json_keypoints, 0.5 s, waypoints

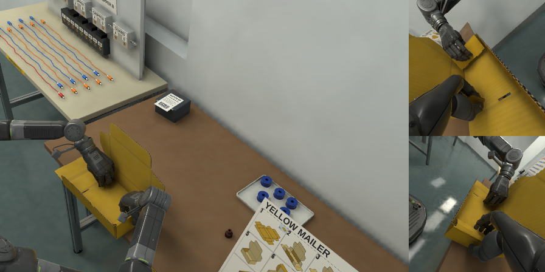R 467 -85 44, 0 3 -100, 5 100 3, 38, tips 15 26 124, 21 77 125, 4 80 125, -12 78 122, -28 77 109. L 489 123 18, 14 -3 -99, -12 99 -5, 0, tips 17 -39 123, 20 -51 125, 5 -49 124, -12 -46 120, -27 -48 109. Base. Camera -30 -772 1171, 57 49 -66, 72 -68 12
{"right": {"points": [466.8, -88.7, 163.6, 465.7, -113.6, 42.7, 468.6, -55.9, 44.6], "thumb": [15.1, 25.6, 123.9], "index": [21.4, 76.7, 125.3], "middle": [3.7, 80.1, 124.9], "ring": [-12.5, 78.2, 121.7], "little": [-27.7, 76.6, 109.3]}, "left": {"points": [472.8, 127.4, 136.8, 488.2, 133.2, 17.5, 490.6, 113.4, 18.5], "thumb": [16.6, -38.6, 122.9], "index": [19.7, -50.5, 125.5], "middle": [4.8, -49.0, 123.6], "ring": [-12.2, -46.5, 120.2], "little": [-26.6, -48.3, 108.7]}, "base": [0.0, 0.0, 0.000]}

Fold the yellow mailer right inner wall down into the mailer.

{"right": {"points": [466.0, -92.7, 163.1, 465.2, -108.8, 42.5, 467.1, -68.7, 43.8], "thumb": [16.4, 37.7, 121.7], "index": [20.8, 68.0, 124.5], "middle": [3.7, 75.4, 125.0], "ring": [-12.5, 75.6, 121.8], "little": [-27.8, 73.8, 109.3]}, "left": {"points": [469.6, 125.7, 124.4, 483.7, 133.0, 5.1, 485.9, 113.1, 5.8], "thumb": [19.6, -70.1, 107.1], "index": [19.3, -29.9, 115.4], "middle": [4.9, -43.4, 120.6], "ring": [-11.8, -44.8, 119.3], "little": [-26.3, -48.6, 108.9]}, "base": [-0.6, -0.1, 0.000]}
